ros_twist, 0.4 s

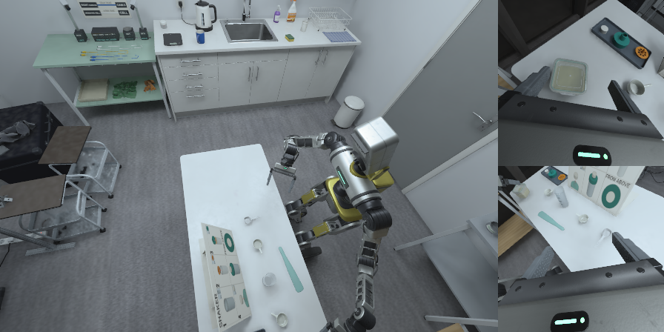R 388 -63 260, 39 68 -62, 87 -50 0, 110. L 334 647 112, 65 44 -63, 56 -83 0, 110. Base. Camera 736 392 1231, -19 -52 -83, -98 20 9

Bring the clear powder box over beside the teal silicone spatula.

right_twist: {linear: {x: 0.000, y: 0.000, z: 0.000}, angular: {x: 0.00, y: 0.00, z: 0.00}}
right_gripper: {position: 0.110}
left_twist: {linear: {x: -0.009, y: 0.037, z: -0.024}, angular: {x: -0.01, y: 0.00, z: 0.12}}
left_gripper: {position: 0.110}
cmd_vel: {linear: {x: 0.000, y: 0.000}, angular: {z: 0.000}}
